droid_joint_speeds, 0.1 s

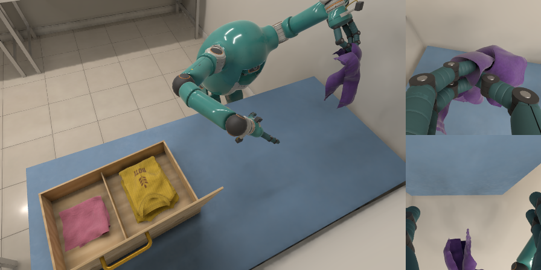R joints 118 90 -81 74 -27 88 14, 537 -290 277, -2 77 -63, -100 -2 1, 126, tips 0 -75 145, 12 74 146, -12 74 146. L joints 163 47 -76 79 -97 97 -25, 543 26 551, 81 2 -58, 1 -100 -1, 0, tips 0 5 143, 12 -5 145, -12 -7 145. Torso joints 385. Base. Camera 856 -846 1030, -46 35 -82, 55 84 5

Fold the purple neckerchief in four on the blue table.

[0.00, 0.01, 0.00, 0.01, 0.00, 0.00, 0.00, 0.00, 0.000, 0.000, 0.000, 0.000, 0.000, 0.000, 0.000, 0.000, 0.000, 0.01, 0.02, 0.01, 0.02, 0.01, 0.01, 0.00, 1.00, 0.000, 0.000, 0.000, 0.000, 0.000, 0.000, 0.000, 0.000, 0.000, 0.000, -0.050, -0.121, -0.09]
